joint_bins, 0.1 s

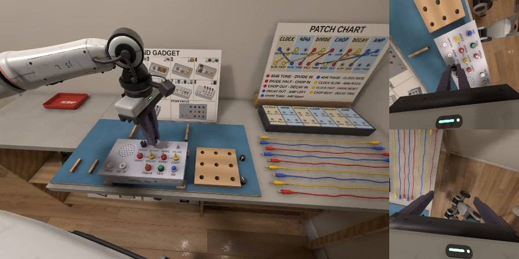R joints 164 79 -129 117 -62 115 -70, 300 -386 254, 0 0 -100, -94 -33 0, 128. L joints 95 56 -85 114 -83 97 148, 409 243 109, 0 0 -100, -100 2 0, 18. Torso joints 305. Base. Camera 148 24 457, 68 21 -70, 30 -95 0

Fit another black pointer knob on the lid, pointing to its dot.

128 128 128 128 128 128 128 255 129 129 125 128 128 126 128 0 128 128 128 128
